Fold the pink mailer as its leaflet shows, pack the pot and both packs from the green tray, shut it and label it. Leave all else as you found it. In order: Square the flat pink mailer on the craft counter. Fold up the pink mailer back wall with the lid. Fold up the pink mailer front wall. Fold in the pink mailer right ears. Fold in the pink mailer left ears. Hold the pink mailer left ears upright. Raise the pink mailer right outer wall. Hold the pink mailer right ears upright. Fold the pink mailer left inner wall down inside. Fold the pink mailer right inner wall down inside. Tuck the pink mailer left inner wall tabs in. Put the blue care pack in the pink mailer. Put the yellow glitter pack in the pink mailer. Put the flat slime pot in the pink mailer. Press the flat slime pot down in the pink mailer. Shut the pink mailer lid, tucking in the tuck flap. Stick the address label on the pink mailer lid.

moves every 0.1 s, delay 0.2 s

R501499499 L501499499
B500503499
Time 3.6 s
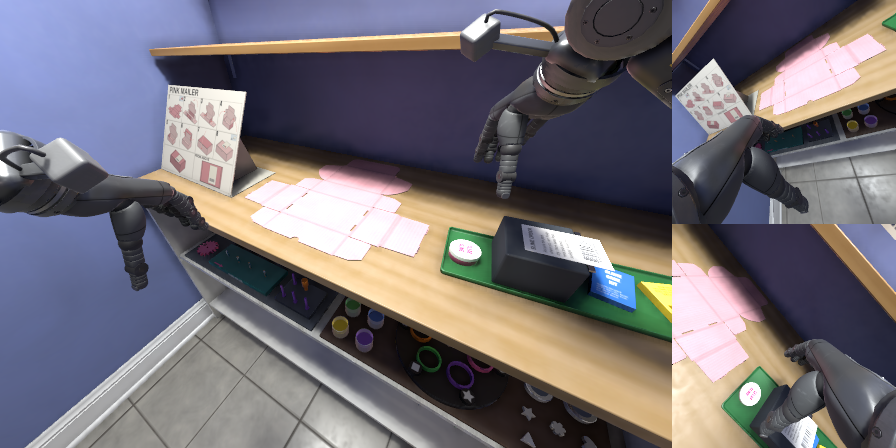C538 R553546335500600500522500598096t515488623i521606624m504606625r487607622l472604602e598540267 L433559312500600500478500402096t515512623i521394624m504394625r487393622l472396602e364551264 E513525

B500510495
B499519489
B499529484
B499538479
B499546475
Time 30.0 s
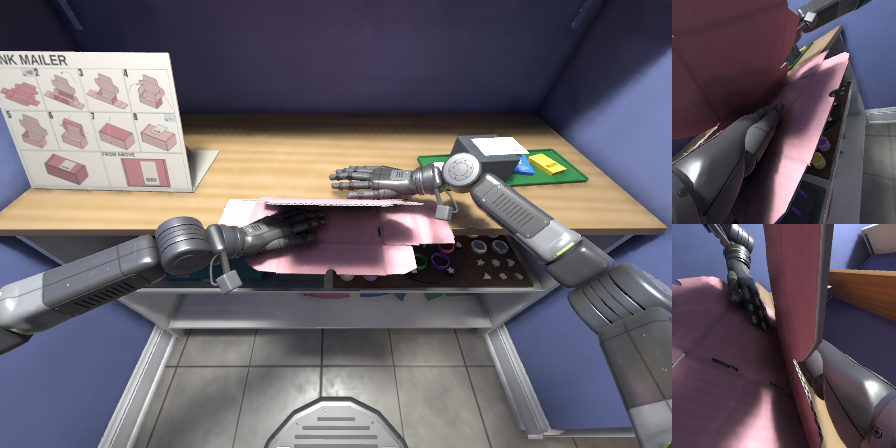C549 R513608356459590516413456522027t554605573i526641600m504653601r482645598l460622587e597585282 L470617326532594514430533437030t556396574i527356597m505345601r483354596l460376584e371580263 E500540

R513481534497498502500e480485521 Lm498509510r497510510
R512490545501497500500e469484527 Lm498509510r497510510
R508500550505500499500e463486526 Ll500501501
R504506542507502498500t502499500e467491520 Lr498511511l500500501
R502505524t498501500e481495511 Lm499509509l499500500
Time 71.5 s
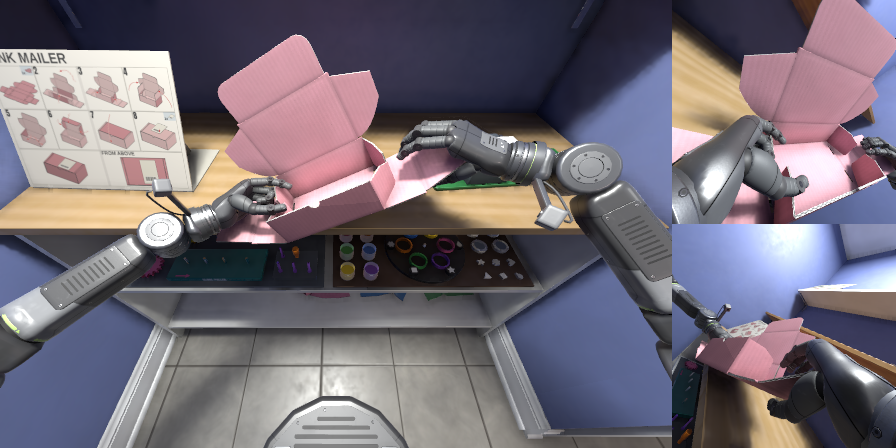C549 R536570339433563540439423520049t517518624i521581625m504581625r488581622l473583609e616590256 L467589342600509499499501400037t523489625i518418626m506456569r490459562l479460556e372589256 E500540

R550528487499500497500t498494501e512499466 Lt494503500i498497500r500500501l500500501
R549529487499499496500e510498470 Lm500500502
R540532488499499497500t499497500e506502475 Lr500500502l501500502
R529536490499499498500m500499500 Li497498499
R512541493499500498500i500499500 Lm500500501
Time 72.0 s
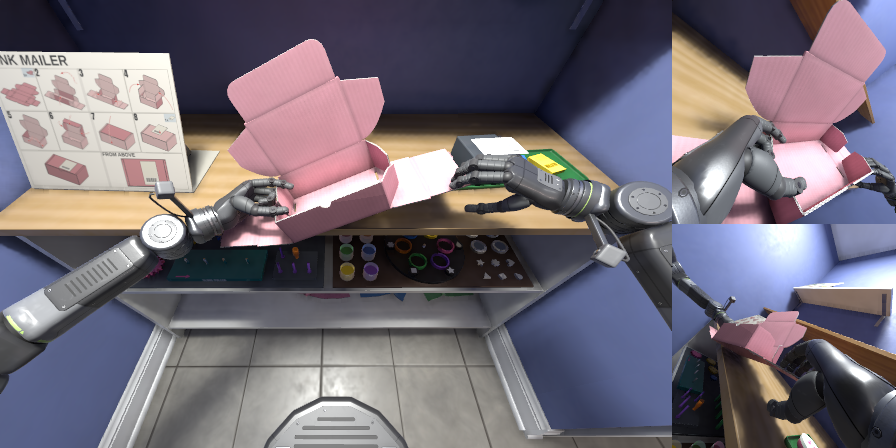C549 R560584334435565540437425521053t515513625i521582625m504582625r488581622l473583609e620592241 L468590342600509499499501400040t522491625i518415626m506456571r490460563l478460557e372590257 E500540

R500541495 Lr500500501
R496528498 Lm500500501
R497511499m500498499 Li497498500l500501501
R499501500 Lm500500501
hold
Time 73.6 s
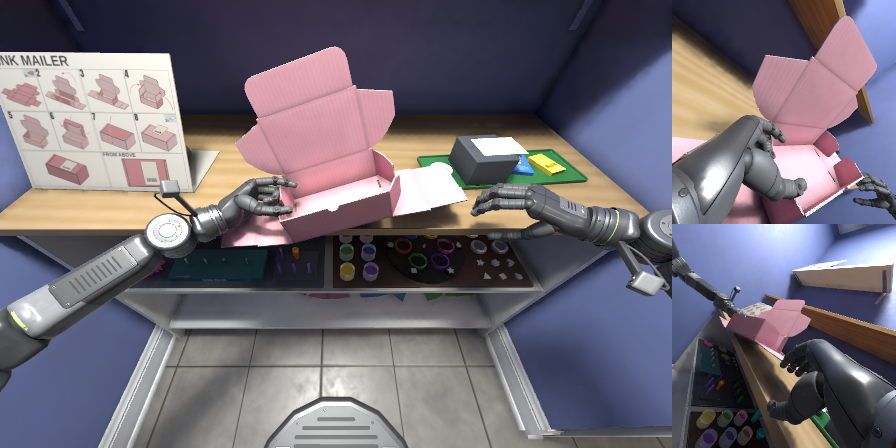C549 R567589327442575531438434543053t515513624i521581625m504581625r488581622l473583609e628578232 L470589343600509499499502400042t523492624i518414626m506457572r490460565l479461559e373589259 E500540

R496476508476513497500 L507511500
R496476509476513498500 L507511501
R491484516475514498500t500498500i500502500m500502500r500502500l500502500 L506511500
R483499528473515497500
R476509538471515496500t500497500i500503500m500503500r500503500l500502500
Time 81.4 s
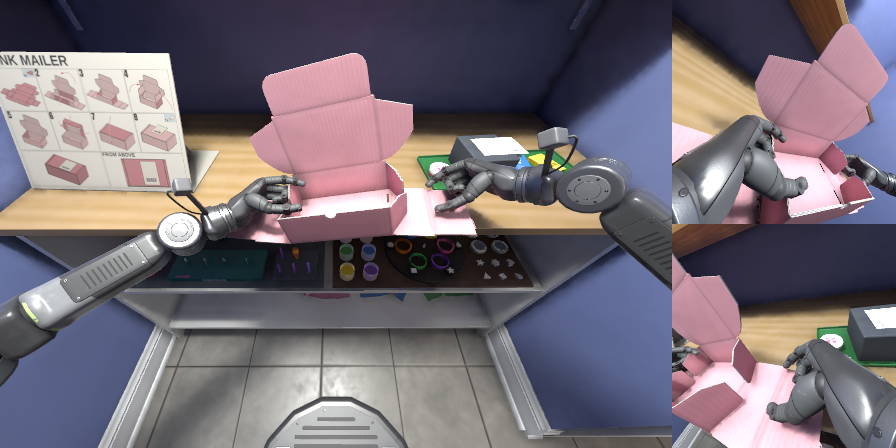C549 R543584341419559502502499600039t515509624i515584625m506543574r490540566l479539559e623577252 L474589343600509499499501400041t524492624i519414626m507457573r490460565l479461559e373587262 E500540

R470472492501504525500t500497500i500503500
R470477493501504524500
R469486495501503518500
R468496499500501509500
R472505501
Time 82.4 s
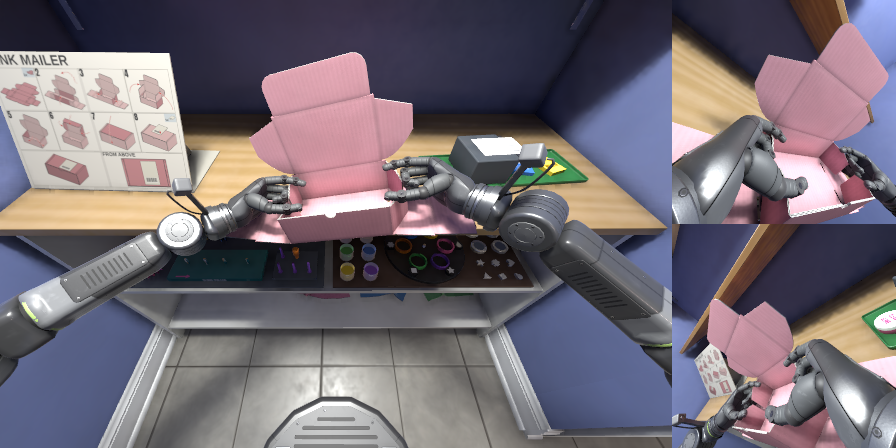C549 R520575338402519509509500600044t515506624i515588625m506543574r490540566l479539559e616590255 L475589343600509499499501400041t524492624i519414626m507457573r490460565l479461559e374587262 E500540

R509518500501501504500 L506511499
R507517500501500504500 L506511499
R506517500500500504500 L506511499
R506517501500500504500 L505511499
R504515501500500503500e501501495 L504511499
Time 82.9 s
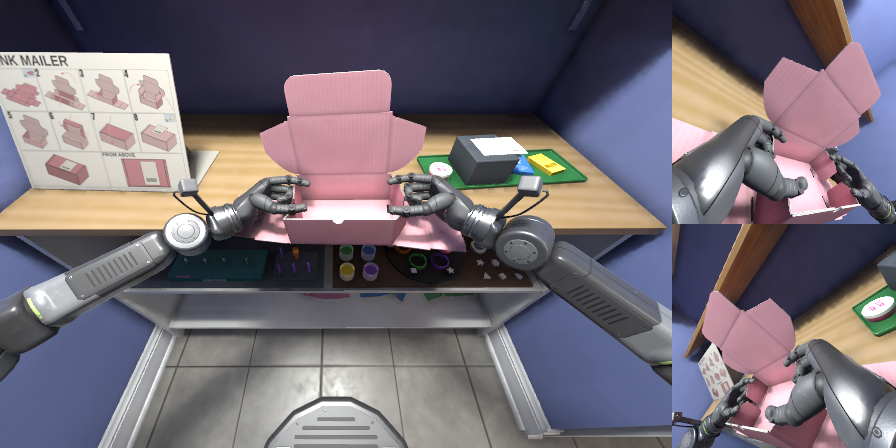C549 R524584337401511509509500600045t515506624i515588625m506543574r490540566l479539559e618590249 L477589343600509499499502400041t524492624i519414626m506457572r490460565l479461559e374585265 E500540

R502513501e499505496
R500512501e497508496
R499514500
R499514500t495500500i498501500
Rt492499500
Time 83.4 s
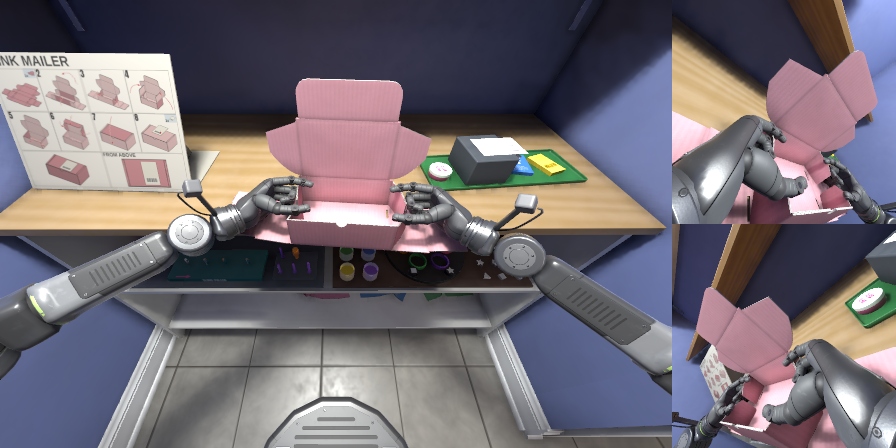C549 R526589338401508510510499600044t521506625i518587626m506543574r490540566l479539559e618593248 L478589343600509499499502400040t524491624i518415626m506457572r490460565l479461559e374585266 E500540

Rm500501501
Rt489498499i496502499
Rt487498499i495503499
Rt486498499m501500501 L500509501
Rt485498499 L501500501
Rt484498499i494504499 L500490501
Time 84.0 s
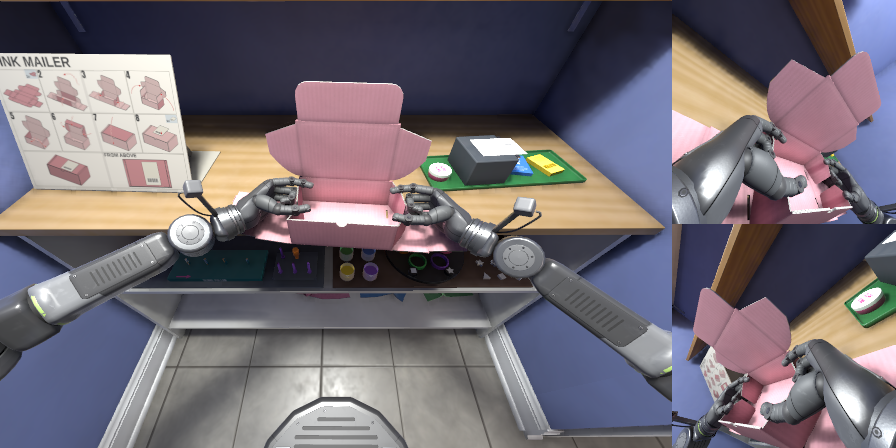C548 R526589338401508510510498599043t523507624i518586626m506544574r490540566l479539559e618593248 L478589343600509499499501400039t524490624i518415626m506457572r490460565l479461559e374585266 E500540

R498512501t483498499 L493482500499501502500
Rt482498499i493504499 L483478497500501506500
Rt481499498 L468479493501503512500t499502500i500499499m500500502r500500502l500500501
Rt481499498i492504498m499500500 L457482491501504517500e478465474
Rt480499498i491504498 L453486487500505519500i500499500m500500501r500500501e479468469
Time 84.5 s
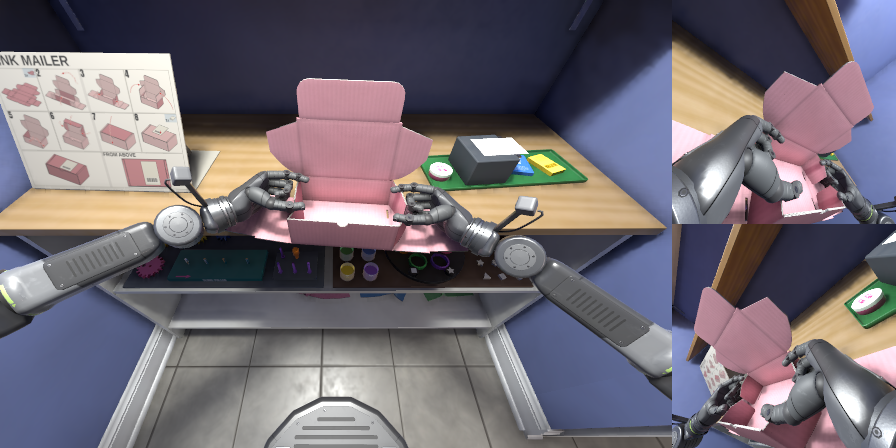C549 R526589338401508510510498599045t521505625i517587626m507544575r490540566l479539559e618593247 L474582341599515498498500400043t515493624i515413626m506457573r490460565l479461559e368570263 E500540

Rt480499498 L454489484501505521500
Rt480499497 L459494480501504525500
Rt480499497i493505498m500500499 L463497478502502529500
Rt479499497 L467501476502500531500
L470504476502499530500
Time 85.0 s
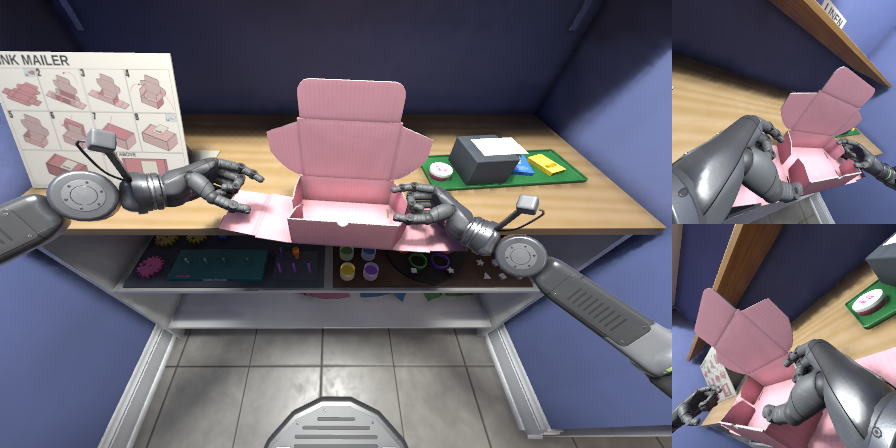C549 R526588338401508510510498599044t519506624i514587625m506544575r490540566l479539559e618593247 L451577332586551492491500400045t515495624i515412626m506457574r490460566l478461560e360557248 E500540

L482503486501500519500
Ri494505499 L494502496
Rt480498497
Ri495505499 L502500503500500500500
Rt480498498m500500501
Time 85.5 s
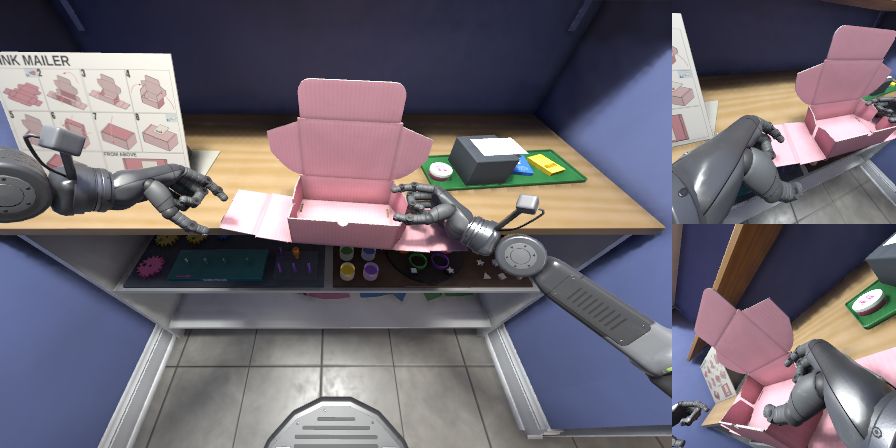C549 R526588338401508510510498599045t518506624i514587625m506544574r490540566l479539559e618593248 L439580324564577494491500400045t515495624i515412626m506457574r490460566l478461560e358554241 E500540

hold
Rt480498498
Ri495505499
Rt481498497m501500501
Ri496505499 L501501504
Rt487499499i498503499 L502502504
Rt494505500i500496500m500500499r500500499
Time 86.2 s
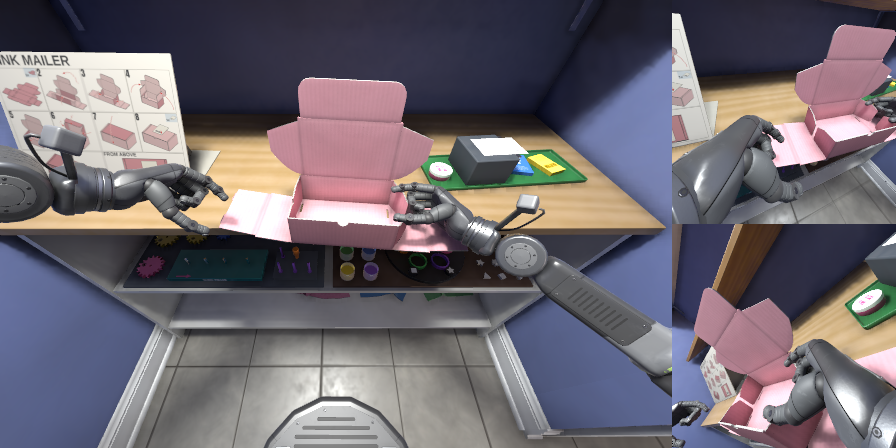C549 R526588338401508510510498599045t518505624i514588626m506543574r490540566l479539559e619592248 L440579324564577495491500400045t515495624i515412626m506457574r490460566l478461560e358554242 E500540

Rt496510500i500491500m500500497r500500497l501500497
Rt495509500
Rt493505500i498499500m500500497r500500497
Rt492500500i497503500m500500497r500500497l500500498
Rt492498500i497504500m500500497l500501498
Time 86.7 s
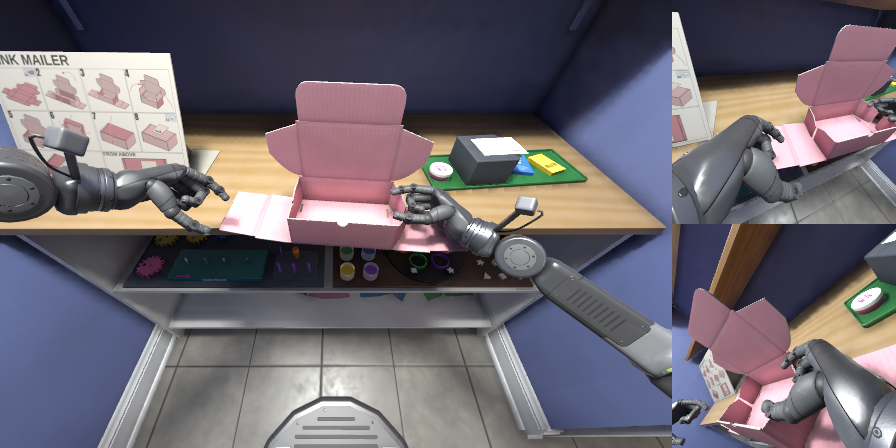C549 R526589338401508510510498599035t523512625i518579626m507543572r490540563l479539557e618593247 L440580324564577495491500400045t515495624i515412626m506457574r490460566l478461560e358554242 E500540

Rt491497500i496505499r500501499l500501499
Lt500502500i501497500m500500504r500500501
Rm500500501l500500501 Lt500507501i503491500m499497520r500502512l501501504
Rr500501501 Lt500513500i505486500m498477542r498488541l501499526
Lt501514499i505486499m498445545r497459553l497476546
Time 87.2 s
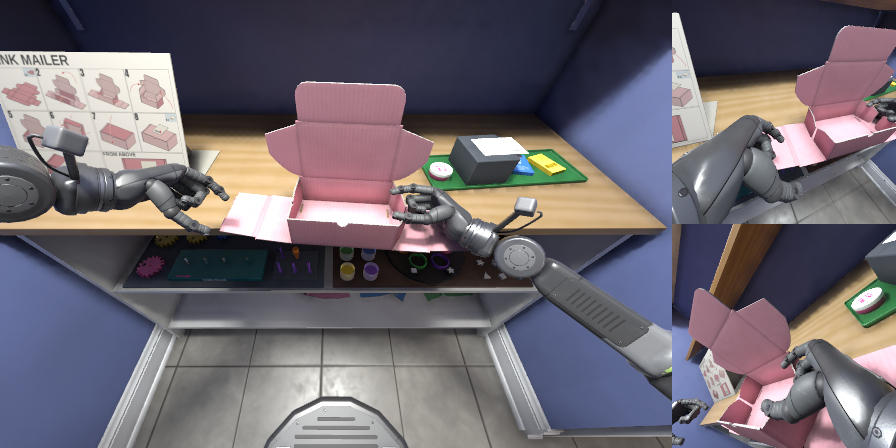C549 R526589337401508510510498599037t524510625i519582626m507543569r490540561l479540555e618593247 L440580324564577495491500400047t515496624i515411626m506457577r490460567l478461560e358554242 E500540

Lt501510498m499447529r497435540l492441539
Lm500464508r500452517l492438516
Lm500482499r501477501l497462498
Lt500501500i500499500r500488498l500487495
Lm500495500l501495498
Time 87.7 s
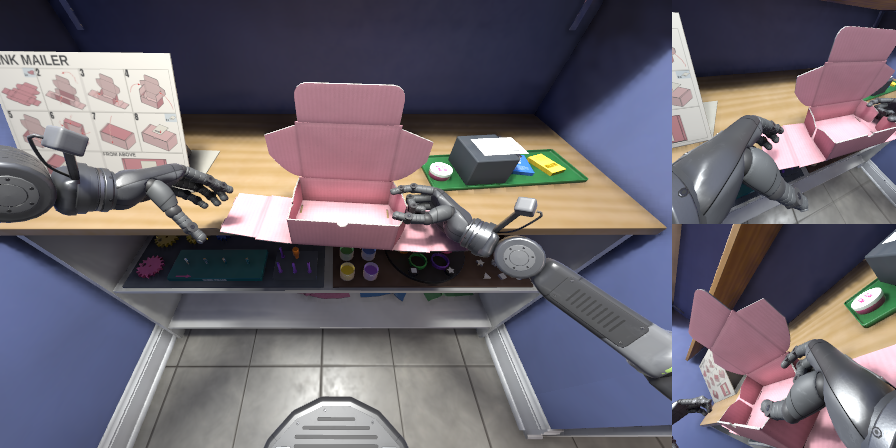C549 R526589337401508510510498599038t524510625i519582626m507543570r490541562l479540556e618593247 L440580324564577495491500400096t515511623i521395624m504401626r488403624l472405607e358554242 E500540

Rl500500501 Ll500496498
Rt491498500i496504500m499500501r500499501
Rt491497500 L499502502505502500500t500499500i500501500m500501500r500504500l500501501
Rm500500502r500499501l501500501 L497507502516506501500t500491502i500505501m500503500
Ri496504499r500500501 L495511501524509501500t500498501i500502501m500502500r500501500l500501501
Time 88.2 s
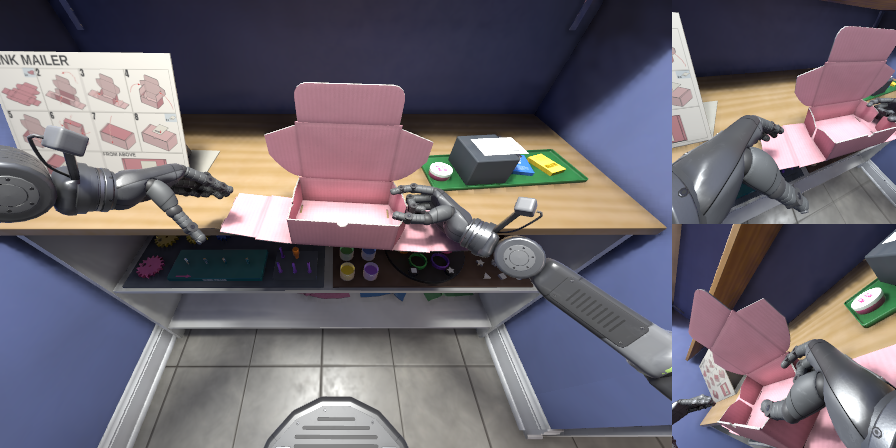C549 R526589338401508510510498599038t524510625i519583626m506543570r490541563l478540557e618593247 L440580324564577495491501400096t515512623i521396625m504394625r487393622l472396602e358554241 E500540

L495512500527510501500t500495501i500501500m500505500r500504500l500502501
Rm500500501r500500501l500499501 L495510500524509500500t500495500i500498499m500505500l500503502
L496508500518507500500m500505500l500504502
L497507500513505501500t500496500m500505500r500504500l500504502
Rm500500501 L498506500512504501500m500505500r500504500l500503501
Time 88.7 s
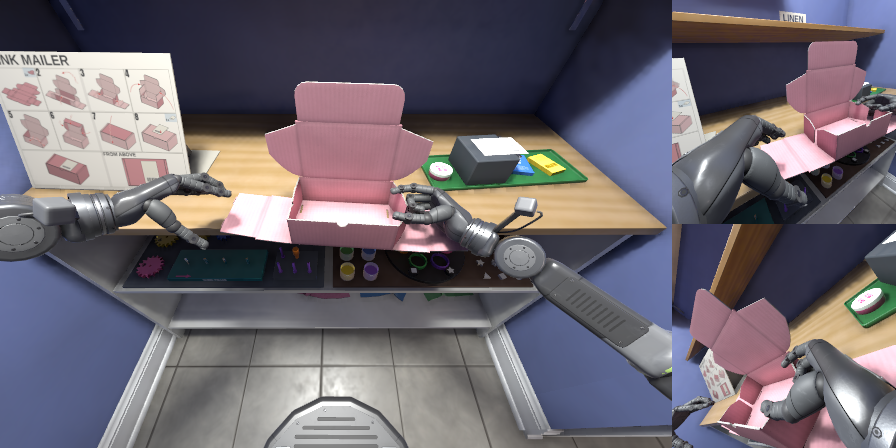C549 R526589338401508510510498599039t524509625i519583626m507543572r491540564l479539558e618593247 L437584325564575516476539411086t515504625i521404627m504400625r487400622l472401605e357555231 E500540

L498506501512504501500t500497500i500493498m500501500l500501500
Rr499500501 L498505502508502500500t499500500i501492498m500501500r500500499
L500502502503501500500i501497498m500501500r500501500
Lt500501500l499497499
Li500503500
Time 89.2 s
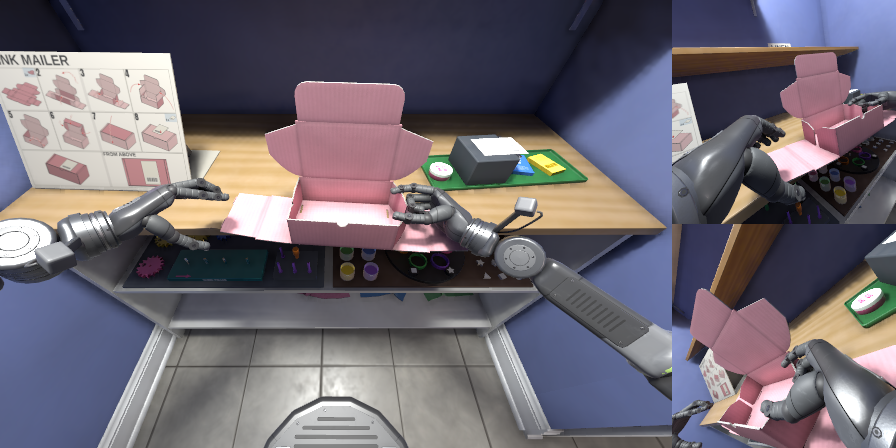C549 R526589338401508510510498599039t524509625i519583626m506543573r490540565l479539558e618593247 L436587325565572526472554421084t515500625i521400626m504404625r487404621l473407608e357555230 E500540

Li500504500
Lt500490501i500505501m500503500
Lt500499500i499500500m500501500
Lt500502500i500501500
Lt500505499m500499500
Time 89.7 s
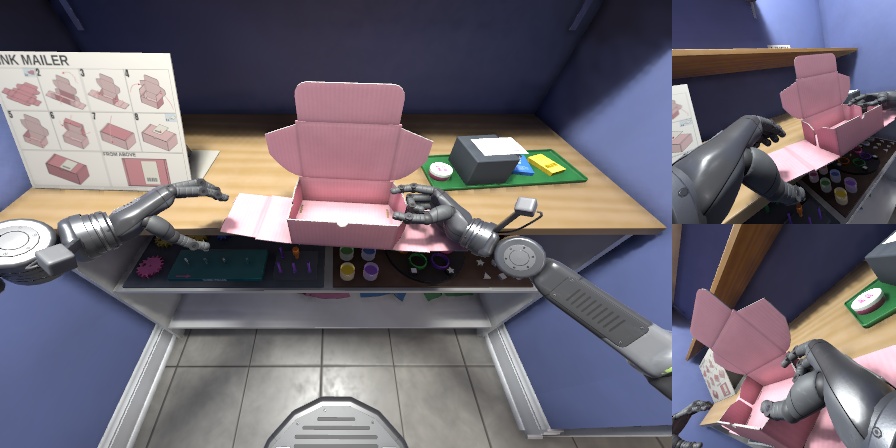C549 R526589338401508510510498599039t524509625i519584626m506543573r490540565l479539558e618593247 L436587325565572525471554421076t515497625i521405626m504406625r487405622l472404607e357555230 E500540

hold
hold
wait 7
Le500501501
Le500501501
L501500502e500500501
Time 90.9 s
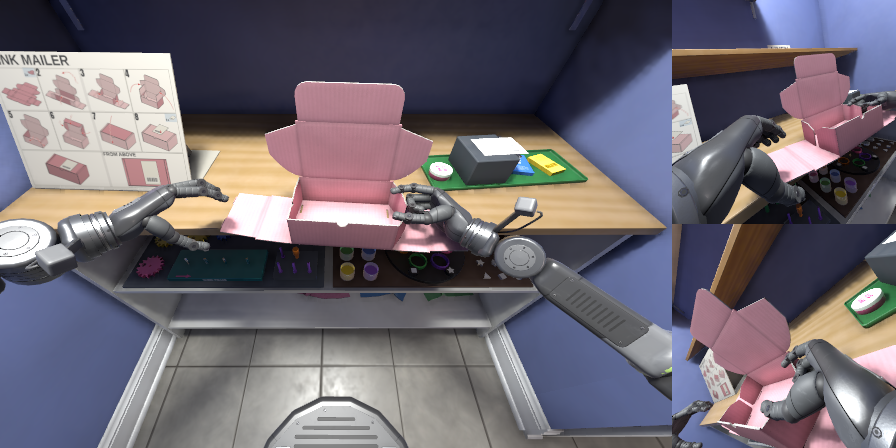C549 R526589338401508510510498599039t524509625i519584626m506543573r490540565l479539558e618593247 L436587325565572525471554421080t515501624i521406626m504406625r487405622l472404607e357555230 E500540

Le500500501
Le501523497
L500502501502501501500t500496500i500502499m500503500r500503500l500503501e500500500
Re498504498 L498506500512505501500i500503499r500504500e503540490
Re498504499 L495512498521508501500t500494500i500504500m500505500r500504500l500503501e503546486
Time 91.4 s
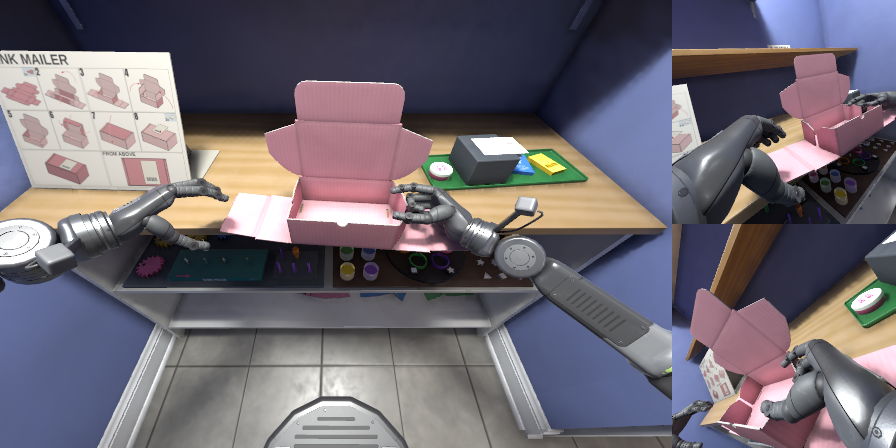C549 R526589337401508510510498599039t524509625i519584626m506543573r490540565l479539558e618593247 L436587325565572526470555422079t515500624i521406626m504406625r487405622l472405607e357555230 E500540

Re498504499 L493516497528510499500t500495500i500505500m500505500r500504500l500504502e509573480
L490519495533511495500t500494500m500501500r500507500l501506501e540653467
L484524493539512492500t500485500i500509500m500503500r500507500l501506501e579707464
L463533494544508491500t500495500i500504500m500505500r500503500l500506500e593710454
L434545499543498491500t500497500i500505500r500504500e598691445
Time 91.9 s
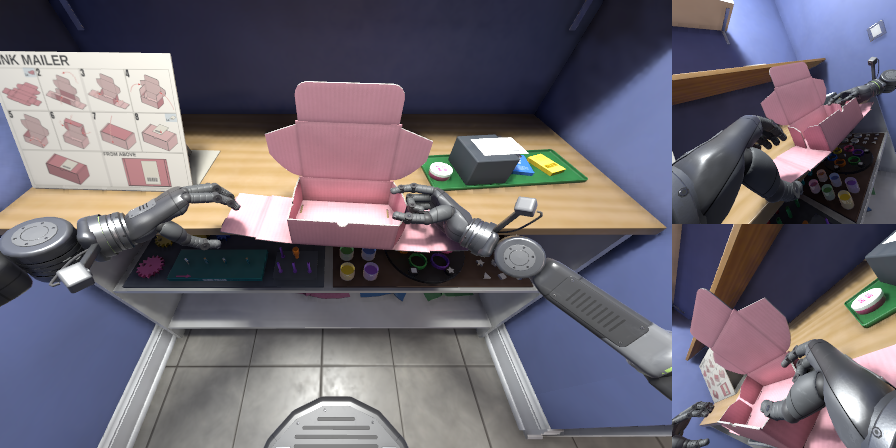C549 R526589338401508510510498599039t524509625i519584626m506543573r490540565l479539558e618593247 L448587324568569525450569448062t515490624i521414625m504411625r487414622l473413609e359566238 E500540

L414560507536489492500m500505500e594656444
L415570517524485495500t500498500m499500500
L439564521t500491499i500504500m500501500
L489532518502495499500t500499500i500501500m500501500
L520498515t500503500m500502500
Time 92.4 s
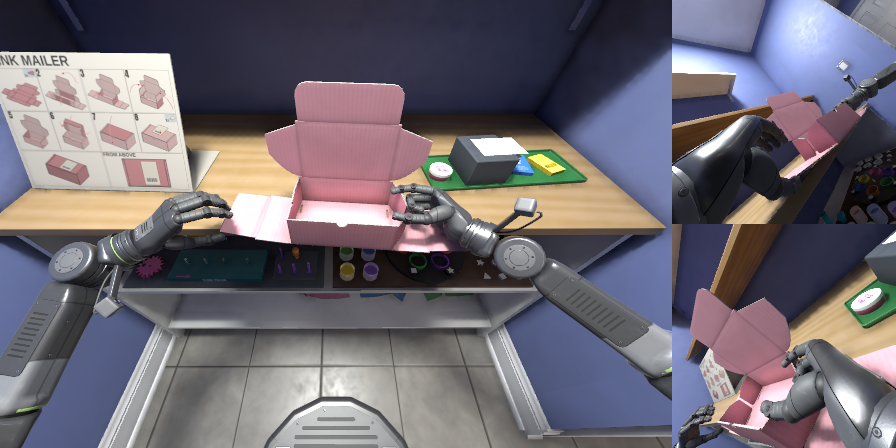C549 R526589338401508510510498599039t524509625i519584626m506543573r490540565l479539558e618593247 L431603330574546550457588481051t515484624i521420625m504417625r487418622l472417609e387617230 E500540

L523498509m500502500
L520494507i500499500
L512483505499501501500
L505473504499503502500e485486512
L503471507499504503500
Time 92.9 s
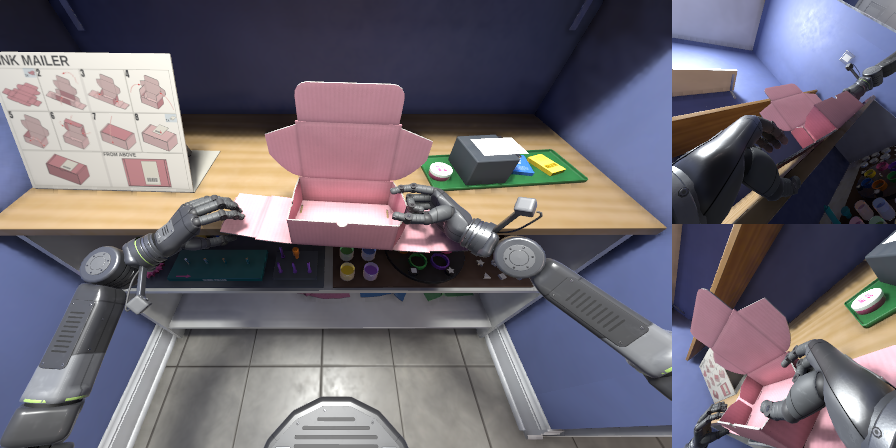C549 R526589338401508510510498599039t524509625i519584626m506543573r490540565l479539558e618593247 L440600334574547549456588482053t515487624i521420625m504419625r487418622l472417609e388618236 E500540

L505477511499503503500
L506479513499503502500
L508478513499503502500
L511477511499504504500
L514477509499504505500
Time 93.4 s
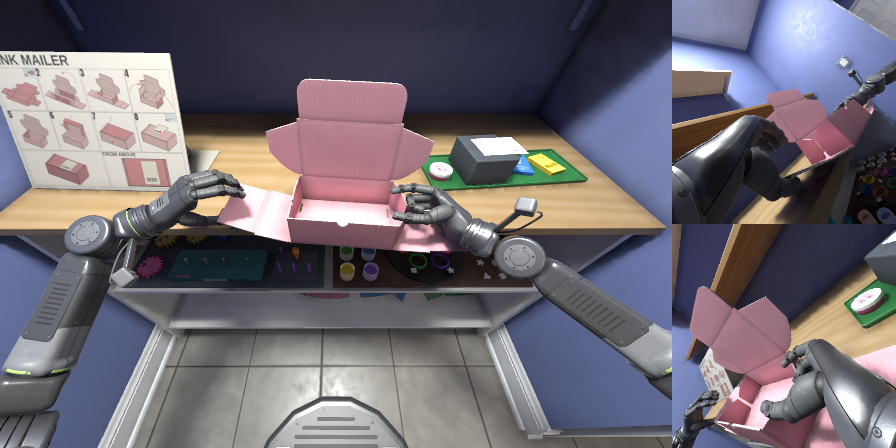C549 R526589338401508510510498599039t524509625i519584626m506543573r490540565l479539558e618593247 L443587338574551544451586483053t515488624i521419625m504419625r487418622l472417609e383610246 E500540

L516476507498504505500
L520474506498504506500t500498500
L535469505497507510500
L550466502497508513500e503465546
L562470499497507512500t500497501e511468547
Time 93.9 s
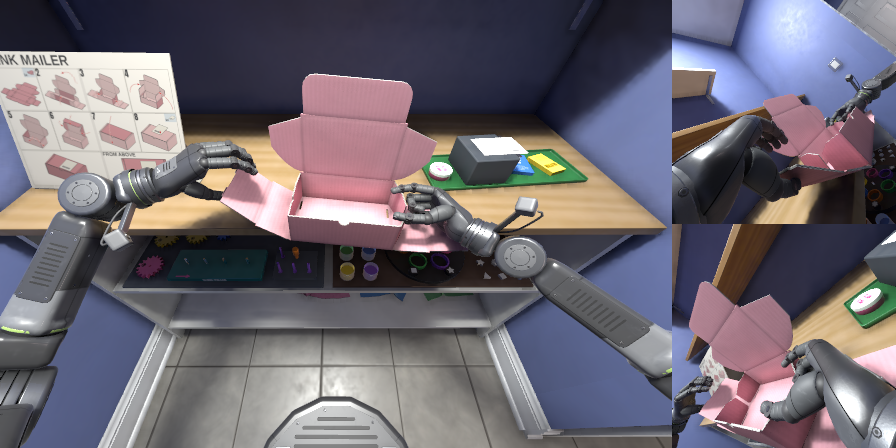C549 R526589338401508510510498599040t524509625i519584626m506543573r490540565l479539558e618593247 L454574341571561535440579485054t515489624i521419625m504419625r487418622l472417609e381600260 E500540

L555481497499505508500e515479536
L513496500500501500500
L466508504501496494500t500498500
L441515505502494490500
L439516503502495491500
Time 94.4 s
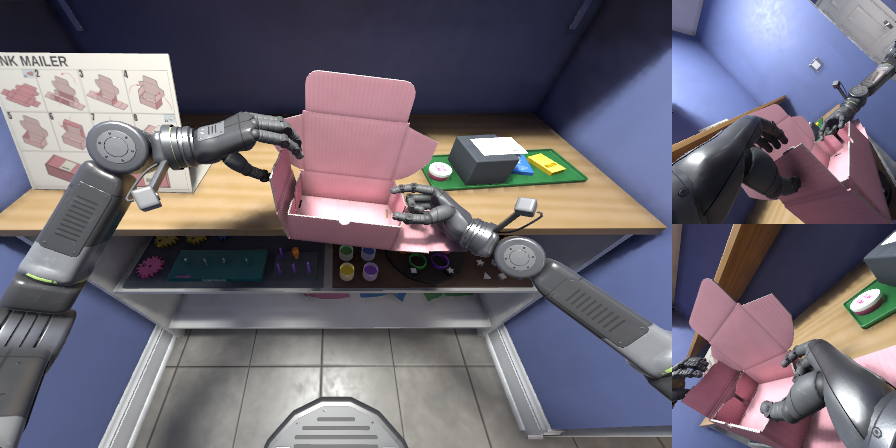C549 R526589338401508510510498599040t524508625i519584626m506543573r490540565l479539558e617593247 L466567341567568531433573487052t515486625i521419625m504419625r487418622l472417609e382593270 E500540

L444520497501497496500
L448525491500499501500t500501499e484503468
L451527487499501503500e484499470
L452528487499501504500e486498473
L461532488499501504500t500501500e491501476
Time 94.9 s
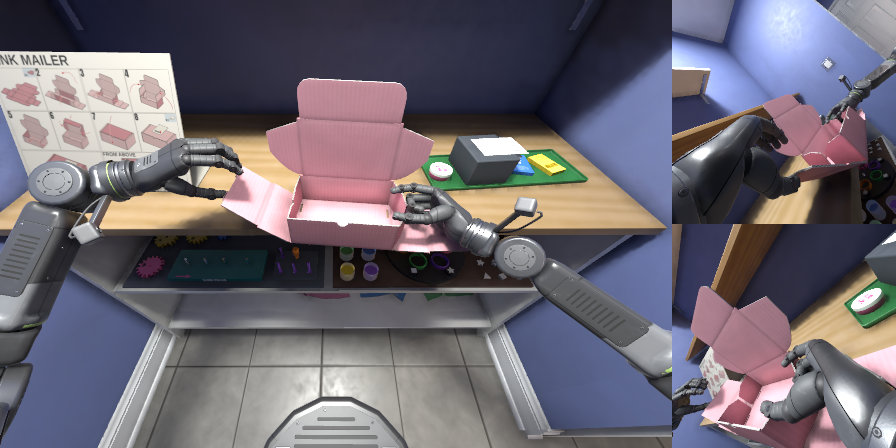C549 R526589338401508510510498599040t524509625i519584626m506543573r490540565l479539558e618593247 L438578338569563535437577485052t515486624i521419625m504419625r487418622l472417609e375597253 E500540

L474536490499501503500
L489541493
L501541496
L505526499
L502510500
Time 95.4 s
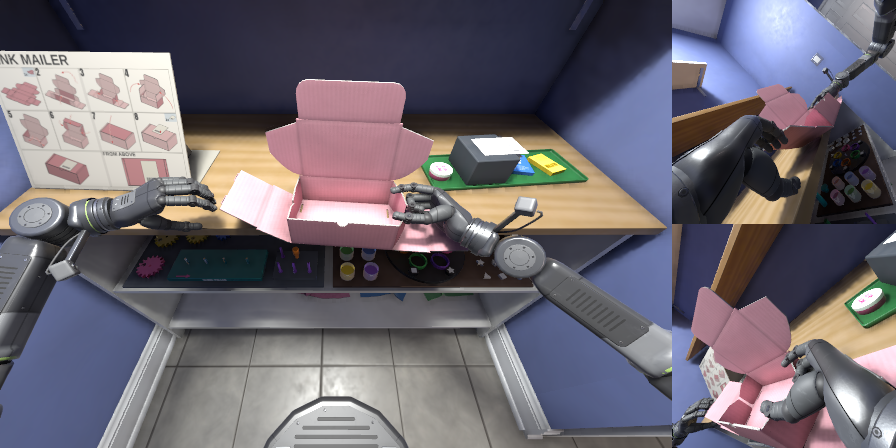C549 R526589338401508510510498599040t524509625i519584626m506543573r490540565l479539558e618593247 L427597333567566533435574485053t515487624i521419625m504419625r487418622l472417609e375602243 E500540

L500501501
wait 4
L500500501
hold
hold
L502500501
L507499502
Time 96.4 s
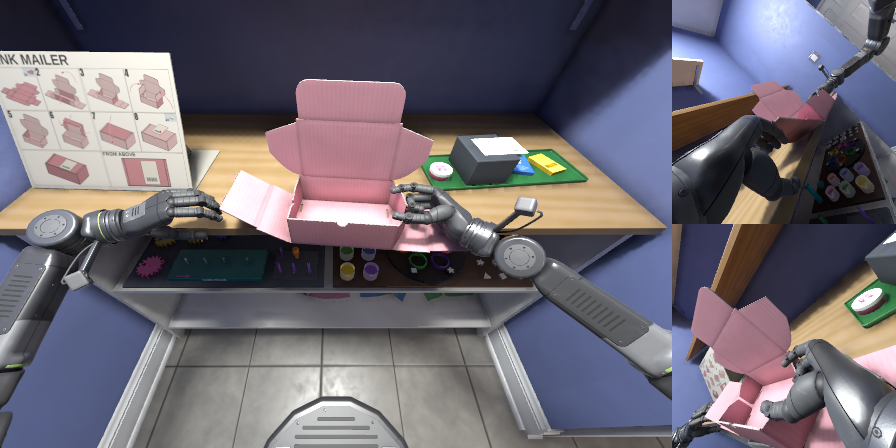C549 R526589338401508510510498599040t524509625i519584626m506543573r490540565l479539558e618593247 L427599332567566533434574485053t515487624i521419625m504419625r487418622l472417609e375603242 E500540

L513498503499501501500
L517495504499502503500
L517492507499502505500
L515487516499502504500e500490521
L515483523500501503500
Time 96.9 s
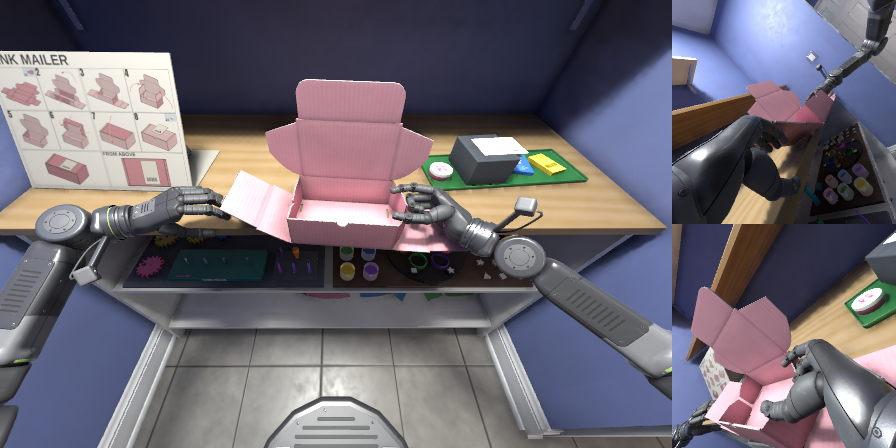C549 R526589338401508510510498599040t524509625i519584626m506543573r490540565l479539558e618593247 L433597334565569531431571486053t515487624i521419625m504419625r487418622l472417609e376602246 E500540

L518478520502502506500
L523472512504503509500
L525469506505503510500
L527470505505502510500
L531475505506503511500
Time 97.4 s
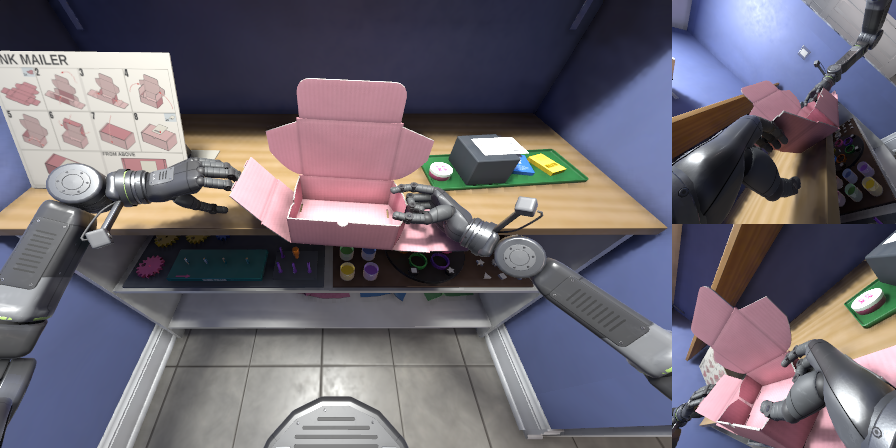C549 R526589337401508510510498599040t524509625i519584626m506543573r490540565l479539558e618593247 L443586341558575531423563492053t515487624i521419625m504419625r487418622l472417609e377595260 E500540

L534481505507504512500
L535484504507504512500
L535485504508504512500m500499500
L534491504509504512500
L532498505510504512500
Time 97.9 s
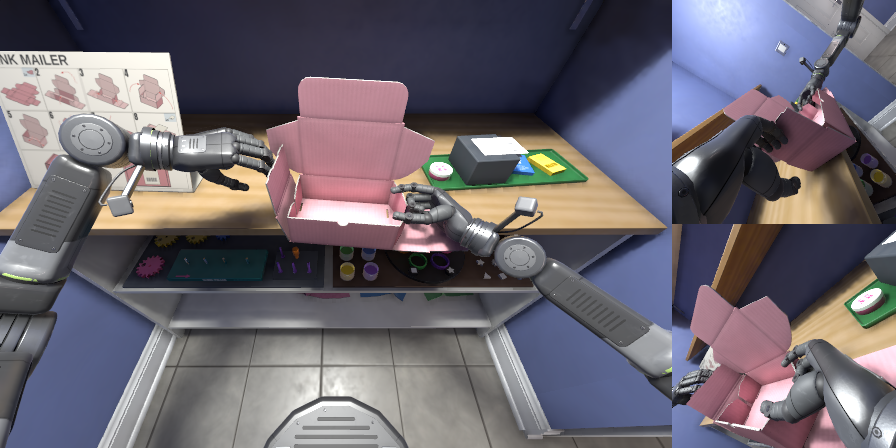C549 R526589337401508510510498599040t524509625i519584626m506543573r490540565l479539558e618593247 L459575343543582538411545504053t515487624i521419625m504420625r487418622l472417609e383587274 E500540

L531502505510504512500
L531505505511504512500e515491518
L533519506514506515500
L531533506516508518500i500495501
L516537501513506516500i500494501
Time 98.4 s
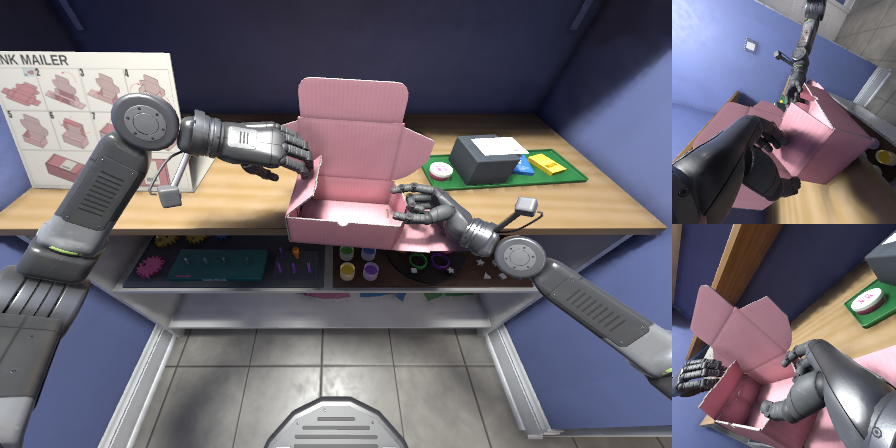C549 R526589338401508510510498599040t524509625i519584626m506543573r490540565l479539558e618593247 L475578346528581552404521518052t515487624i521423625m504419625r487418622l472417609e391583284 E500540

L500531496510503512500t500497500i500500501m500503500r500503500l500504500
L493525496505501507500t502493500i500504500m500502500r500507500l500507500
L494518499t502490499i501507499
L494513502i501506499m500501500r500505500
L495512503t500494500i501506500m500502500r500503500l500502500
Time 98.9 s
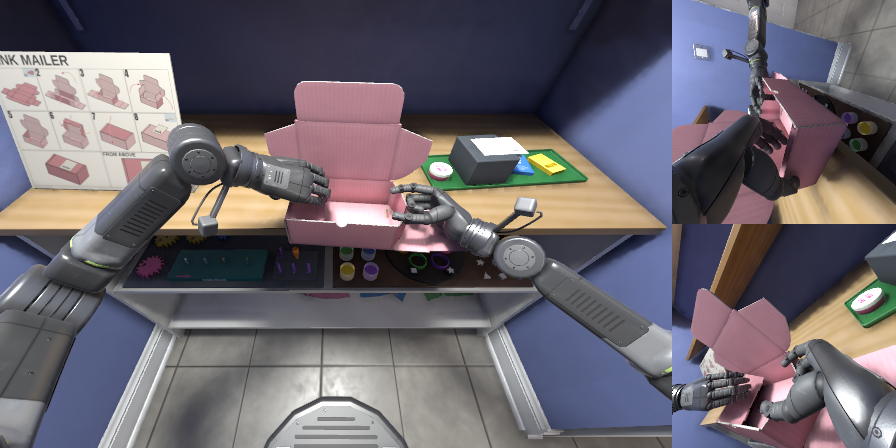C549 R526589337401508510510498599040t524508625i519584626m506543573r490540565l479539558e618593247 L477591345517576563403500526048t515484624i520421626m504421625r487424622l472423609e391587283 E500540

L495508503t500495500i500506500m500503500r500503500l500502500
L496505502500500501500t500494500i500506500m500503500r500503500l500503500
L496502503500500502500t501492499i500506499m500504499r500504500l500504500
L496502503t501492499i500507499m500504500l500504500
L496501503500500501500t501491498i500508498m500505499r500503500l500504500
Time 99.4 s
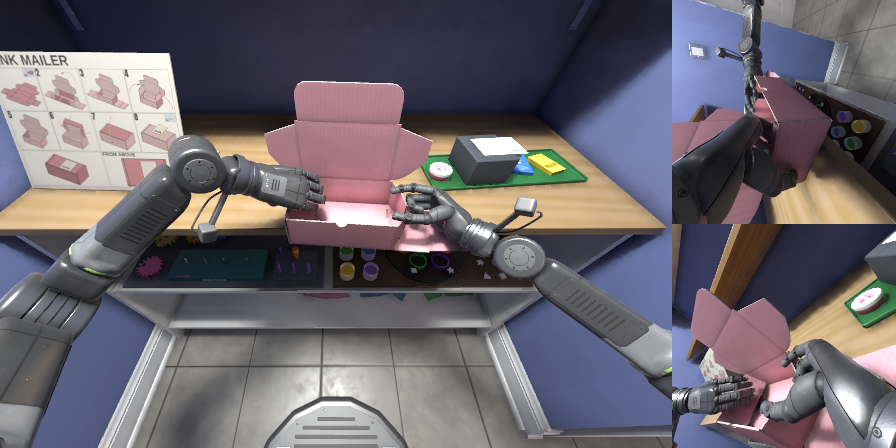C549 R526589337401508510510498599040t524508625i519584626m506543573r490540565l479539558e618593247 L475595346516576562403499526035t515476624i521427625m504425625r488429622l472426609e390588281 E500540

L496502503500500501500t500491499i500508499m500504500r500503500
L496502503500500502500t500491498i500509498m500504499r500503500l500503500
L497502503t500492498i500508499m500504500r500503500
L498501502t501492498i500509499m500504500r500503500l501503500
Lm500503500r500503500l501503500
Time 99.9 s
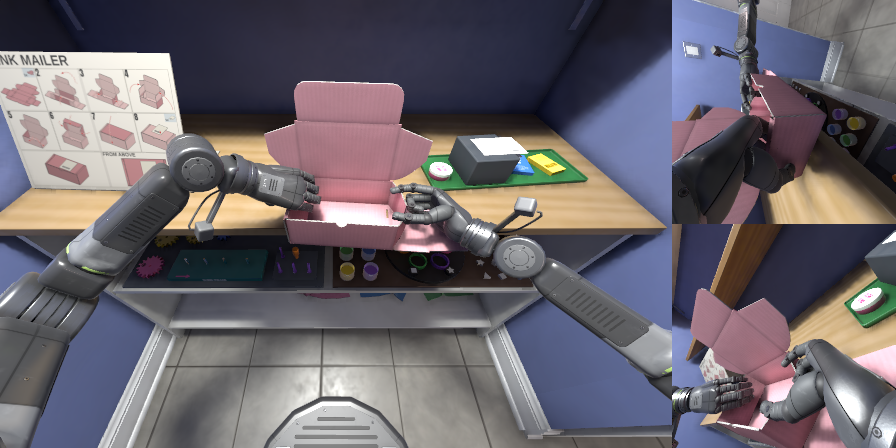C549 R526589337401508510510498599040t524508625i519584626m506543573r490540565l479539558e618593247 L473596347514577563403497526019t515467622i521434624m504431624r488434622l472431609e390587281 E500540

Lt501494499i500507499m500503500r500503500l500503500
L500500501500500499500t501493498i500507498m500503499r500503500l500504500
L500499501499500494500t501492498r500503500
L499498501499501488500m500503500r500503500l500503500
L498498501498501485500t502490497i499506498
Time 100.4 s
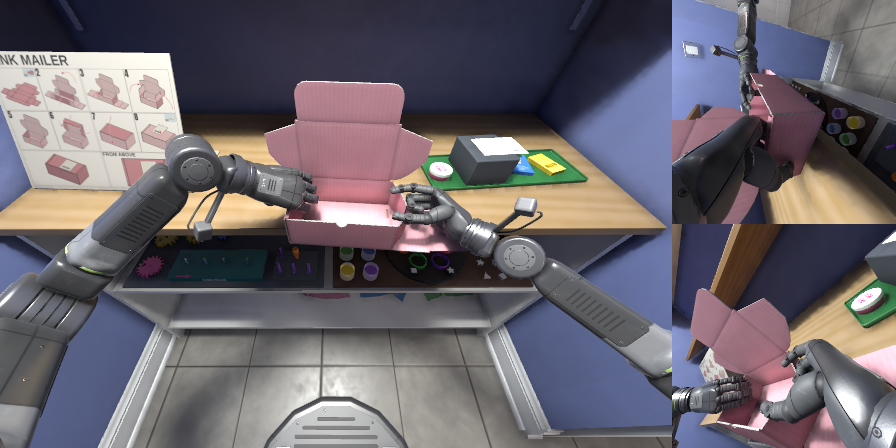C549 R526589337401508510510498599040t524508625i519584626m506543573r490540565l479539558e618593247 L473596347516576562403500526012t515464622i521439624m504436624r488438622l472437609e389588280 E500540

L498498501498500484500t502487496i499508498m500503500
L498498501498500484500t503485494i499510497m500503499
L498499501499500484500t503484494
L498498501499500484500t503481493i500511497m500504499r500505498l501502500
L498498501499500485500
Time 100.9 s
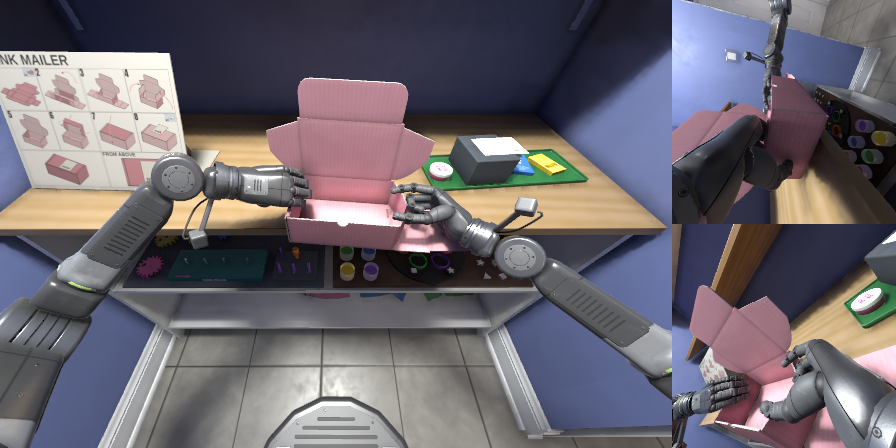C549 R526589337401508510510498599040t524508625i519584626m506543573r490540565l479539558e618593247 L472594346537571560407527526006t515462622i521442624m504440623r487439622l472437609e387595273 E500540

L498498502499500490500t503481492i500509497
L498498501500501496500t503476490i499509497r501506498
L500499501501501505500t504473487i499510496m500503498r501507497
L501500500502501514500t504472487m500504498
L502502500502502519500t503474489m500505499
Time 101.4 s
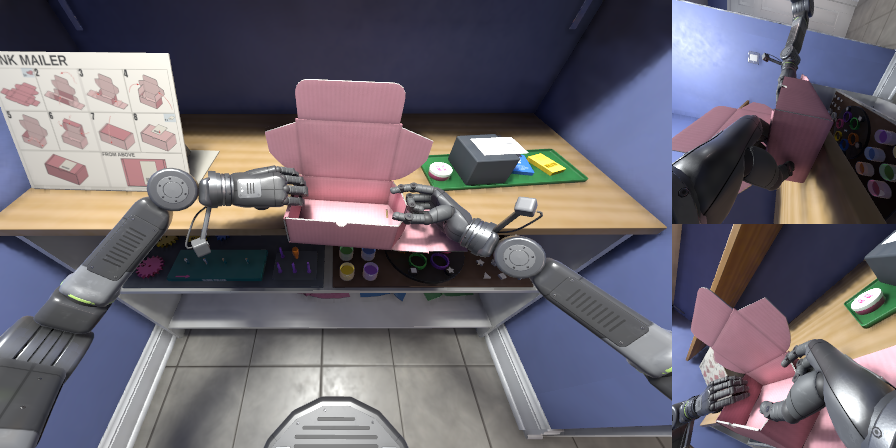C549 R526589337401508510510498599041t524508625i519584626m506543573r490540565l479539558e618593247 L472594347542568560409535524006t515463623i521444624m504441624r487439622l472439609e387597270 E500540

L503504500502501520500t503473488i499512495m500506498l501502500
L504505501501501520500t503473487i499514495
L504506500501500519500t503472486i499516494m501506497r500503499
L503506500500500513500m501506498l500501500
Li499517493
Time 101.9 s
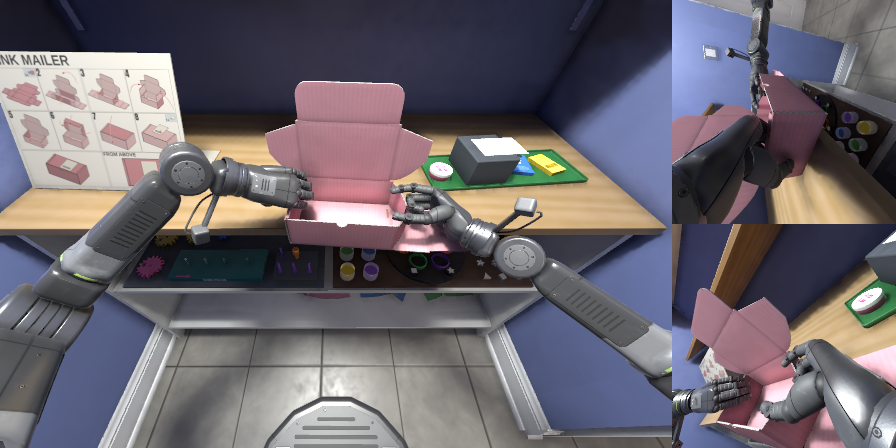C549 R526589338401508510510498599041t524508625i519584626m506543573r490540565l479539558e618593247 L473595347517576563403501526003t516461622i521442624m504443623r488444620l473441609e389588280 E500540

Lt502472486m500504498l500501500
hold
hold
L502513501t501477490i499514495m500503499l500501500
L502520501499501501500t501480492i499512496m500502500r500500501
L502526501499501502500t502481492i499511496
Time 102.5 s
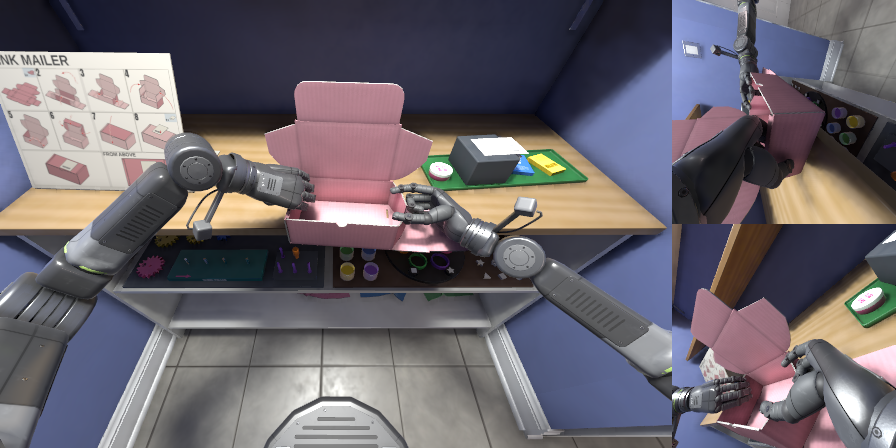C549 R526589338401508510510498599040t524508625i519584626m506543573r490540565l479539558e618593247 L473596347514576563403497525003t516461623i521442625m504444623r488445620l473442609e389587281 E500540

L502527501t504483494i500511496m500502500l500501500
L502521501499500502500t504484494i500510497m500501500r500501500
L501518502t504484494i500509497
L500509502499501498500t504484494l500501500
L500501502500502495500i500507497
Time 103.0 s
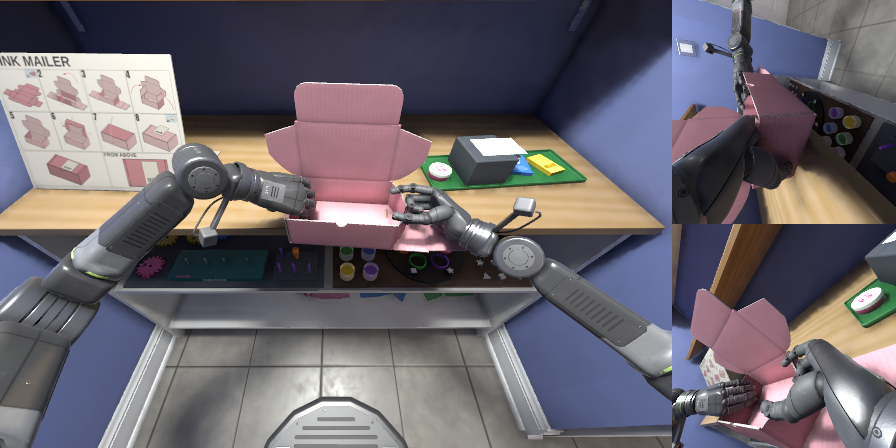C548 R526589338401508510510498599040t524509625i519585626m506543573r490540565l479539558e618593248 L473600347512577562403495525005t513464623i521444625m504444624r488445621l473443609e390589281 E500540

L500500502t504484495
hold
Lt502485495
hold
hold
